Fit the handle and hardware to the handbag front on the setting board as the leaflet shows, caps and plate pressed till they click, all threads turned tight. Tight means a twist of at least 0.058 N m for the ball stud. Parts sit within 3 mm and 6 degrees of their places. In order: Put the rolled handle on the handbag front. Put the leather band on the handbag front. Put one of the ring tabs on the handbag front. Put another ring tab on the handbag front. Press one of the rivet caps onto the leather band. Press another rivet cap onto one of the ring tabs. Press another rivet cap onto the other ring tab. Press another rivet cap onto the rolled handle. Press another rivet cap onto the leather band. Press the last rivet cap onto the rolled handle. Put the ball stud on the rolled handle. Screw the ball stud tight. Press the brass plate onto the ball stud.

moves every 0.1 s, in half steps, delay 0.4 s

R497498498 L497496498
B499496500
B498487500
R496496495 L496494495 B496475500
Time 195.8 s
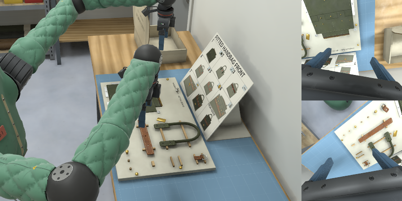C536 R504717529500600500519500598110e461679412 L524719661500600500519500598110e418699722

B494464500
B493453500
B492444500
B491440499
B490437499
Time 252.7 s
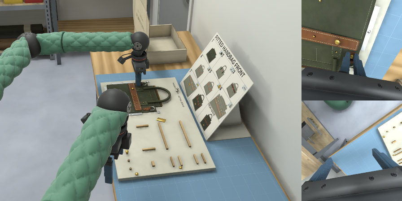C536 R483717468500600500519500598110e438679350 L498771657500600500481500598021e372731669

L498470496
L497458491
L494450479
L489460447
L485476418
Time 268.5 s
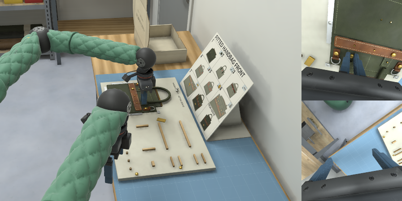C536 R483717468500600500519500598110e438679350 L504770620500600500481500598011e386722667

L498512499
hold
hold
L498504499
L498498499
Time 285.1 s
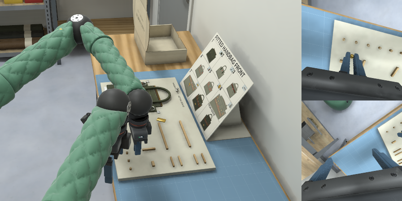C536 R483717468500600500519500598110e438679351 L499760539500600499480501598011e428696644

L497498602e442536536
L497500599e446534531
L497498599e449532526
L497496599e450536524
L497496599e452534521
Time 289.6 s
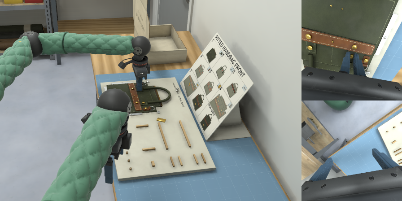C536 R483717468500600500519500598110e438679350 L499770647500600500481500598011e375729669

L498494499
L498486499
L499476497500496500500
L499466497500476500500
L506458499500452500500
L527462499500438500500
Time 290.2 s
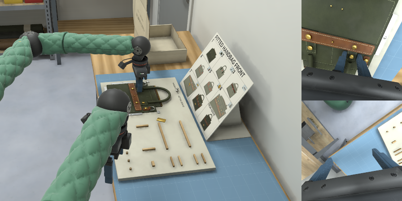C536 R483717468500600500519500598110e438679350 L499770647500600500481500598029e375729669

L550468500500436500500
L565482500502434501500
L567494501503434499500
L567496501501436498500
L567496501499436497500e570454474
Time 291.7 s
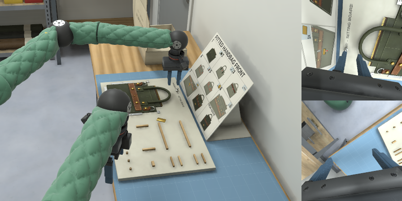C536 R483718468500600500519500598110e438679350 L540764648499600500402499480029e413708655

hold
hold
L494504501
L494512501501502498500
L494518501
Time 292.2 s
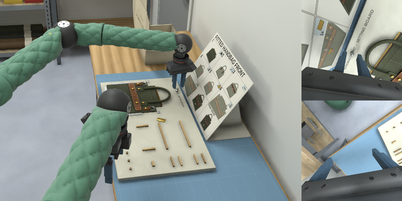C536 R483717468500600500519500598110e438679350 L543766648500600500407500464029e416707654

L496518499e516496491
L497514498
L499506497
hold
hold
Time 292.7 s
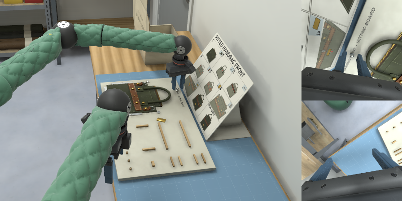C536 R483717468500600500519500598110e438679350 L542770648500600500406500465029e415708655

hold
L496496499500500500471
hold
hold
hold
hold
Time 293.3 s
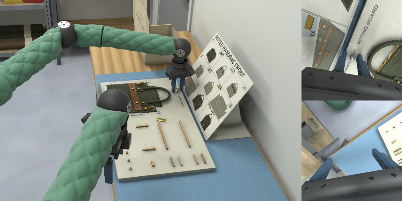C536 R483717468500600500519500598110e438679350 L542772648500600500406500465029e415708654

hold
L497488498
L497476498
L495462497
L492450497500498500500
L473450490
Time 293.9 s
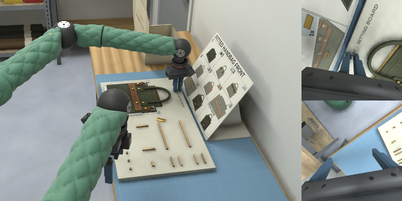C536 R483717468500600500519500598110e438679350 L542771648500600500406500465012e415708654

L442460478
L418476472500498500500
L407490470
L408496468
L406500469
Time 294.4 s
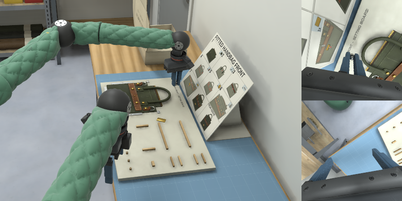C536 R483717468500600500519500598110e438679350 L536761646501600500407501464012e409709658

L408500468499498502500
L408500468
L416502471
L430508475499498502500
L450510481
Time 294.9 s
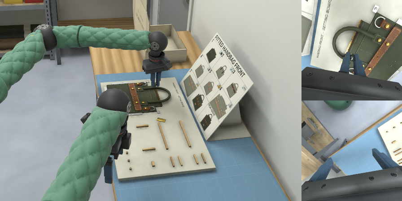C536 R483717467500600500519500598110e438679350 L509761637501600500407501463012e388720666

L464512486e484518502
L477508492
hold
L497496498
hold
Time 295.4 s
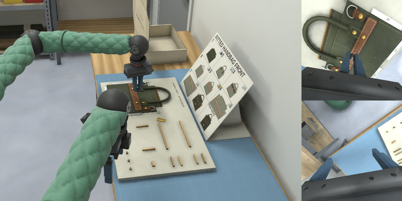C536 R483718467500600500519500598110e438680350 L495764632500600500408500462012e375728669

hold
L497506498
L497518498
L498518499
L498510499
L497504498
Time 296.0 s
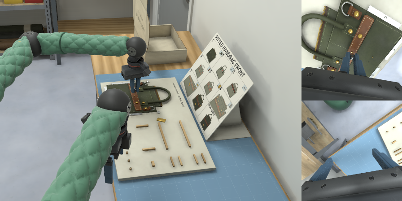C536 R483717468500600500519500598110e438680350 L494765632500600500408500462012e374729669

L497502498
L498502499
L498502499
hold
L497498498501500498500
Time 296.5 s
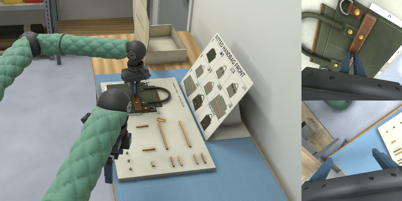C536 R483717468500600500519500598110e438680350 L494769632500600500408500462012e374730669

hold
hold
L498498499500544500500
L498498499500588500500
L497498498500604500500
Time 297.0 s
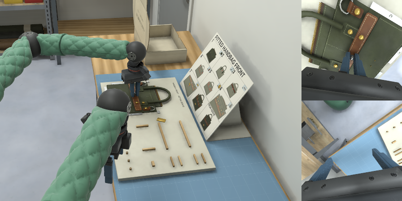C536 R483717468500600500519500598110e438680350 L494769632500600500408500462012e374730669

L497498498500606500500e509500497
L497498498500606500500
L497498498500606500500
L497498498500604500500
L497498498500604500500
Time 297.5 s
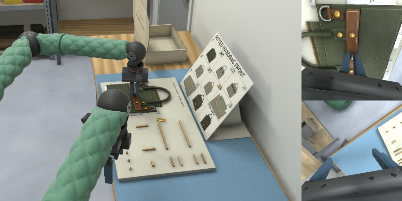C536 R483717468500600500519500598110e438680350 L494769632500600500405500531012e374730669

L497498498500604500500e509500497
L497498498500606500500
L497498498500606500500
L496498499500604500500
L496498499499604502500
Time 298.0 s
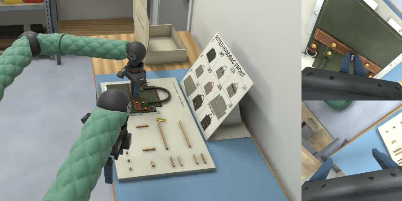C536 R483717467500600500519500598110e438680350 L494769632500600500464500593012e374730669

L496498499499604502500e512498496
L496498499500604500500
L497498501500604500500
L497498501500604500500
L497498501500604500500
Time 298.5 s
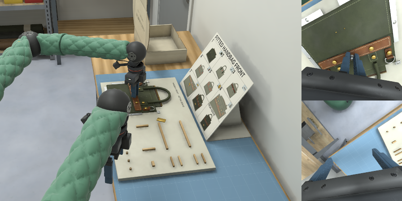C536 R483717467500600500519500598110e438679350 L494769632500600500559501581012e374729669

L497498501500604500500e512500496
L497498501500602500500
L497498501500602500500
L497498501500604500500
L498498499500606500500
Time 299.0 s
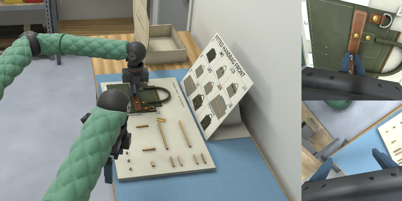C536 R483717467500600500519500598110e438679350 L494769632499600500599500485012e374730669

L498498499501604498500e512500496
L500498500501602498500
L498496499500598500500
L498496499500560500500
L498496499500522500500
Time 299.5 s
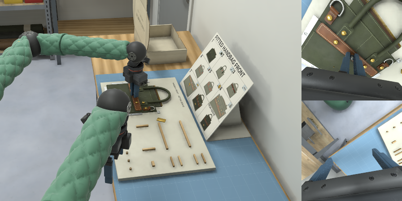C536 R483717468500600500519500598110e438679350 L494769632499600500551500414012e374730669

hold
hold
L498496499501500498511
hold
hold
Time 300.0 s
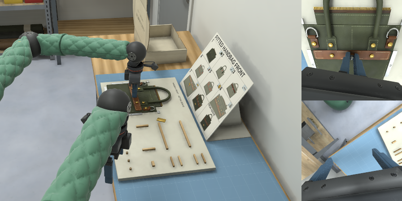C536 R483717468500600500519500598110e438679350 L494769632499600500496500400012e374729669

hold
L497496498500492500500
L498496499500454500500
L498496499500416500500
L497496498500398500500
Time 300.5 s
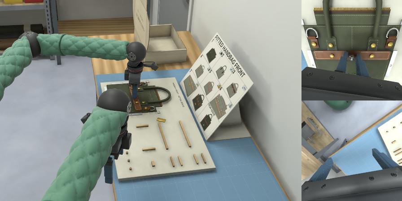C536 R483717468500600500519500598110e438679350 L494770632500600501496501400023e374730669

L497496498500396500500e512500496
L499496497500394500500
L498496499500396500500
L497498498500396500500
L497496498500394500500
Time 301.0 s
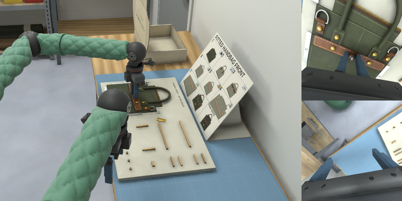C536 R483717468500600500519500598110e438679350 L494770632499600500564501423023e374730669

L498494499500396500500e511496498
L498496499500394500500
L498496499500394500500
L497496498500392500500
L497496498500394500500e512500496
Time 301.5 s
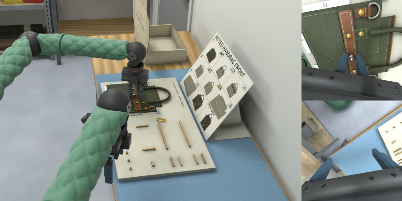C536 R483717468500600500519500598110e438679350 L494769632499600499599501511023e374729669

L498496499500396500500
L498496499500392500500
L497498498500394500500
L499496497500396500500
L498496499500394500500e511496498
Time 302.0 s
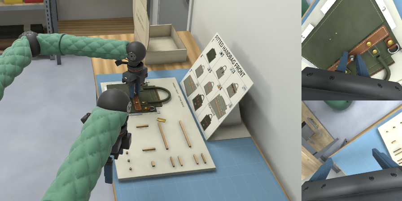C536 R483717468500600500519500598110e438679350 L494769632500600499544501590023e374730669

L498496499500396500500
L498496499500396500500
L498496499500394500500e511496498
L497496498500392500500
L497494498500396500500
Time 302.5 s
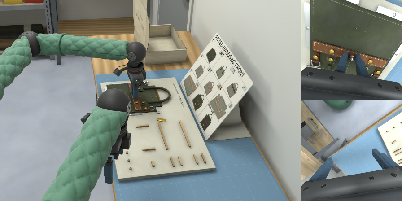C536 R483717468500600500519500598110e438679350 L494770632500600500448501586023e374730669

L498496499500396500500
L498496499500396500500e512500496
L498496499501392498500
L498494499501394498500
L497498498500402500500
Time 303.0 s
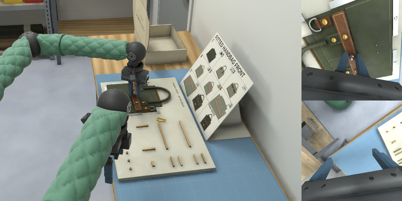C536 R483717468500600500519500598110e438679350 L494770632500600500401500513023e374729669

L497496498500440500500
L498496499500476500500
hold
hold
L497496498500502500478
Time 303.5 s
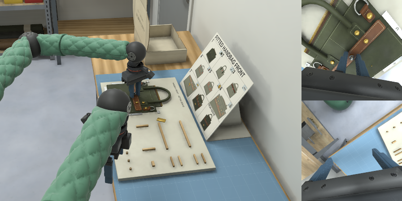C536 R483717468500600500519500598110e438679350 L494770632500600500431500428023e374730669

hold
hold
hold
L498496499500508500500
L498496499500544500500
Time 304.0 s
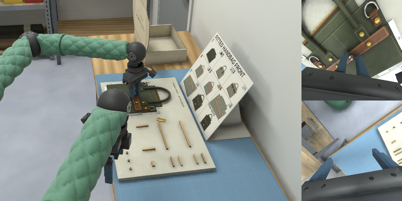C536 R483717468500600500519500598110e438679350 L494770632500600500433500425022e374730669

L498496499500584500500
L497496498500600500500e509502497
L497496498500604500500
L498496499500604500500
L498496499500606500500
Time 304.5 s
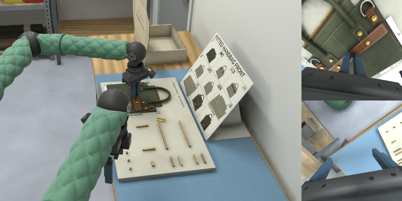C536 R483717468500600500519500598110e438679350 L494770632500600500418500443012e374729669

L498496499500606500500
L497496498500606500500
L497496498500606500500e508498498
L497496498500606500500
L498496499500606500500
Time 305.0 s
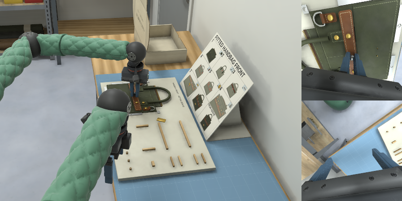C536 R483717468500600500519500598110e438679350 L494770632500600500411500546012e374729669

L498496499500606500500
L498496499500604500500e512500496
L498496499500606500500
L498496499500608500500
L497496498500608500500
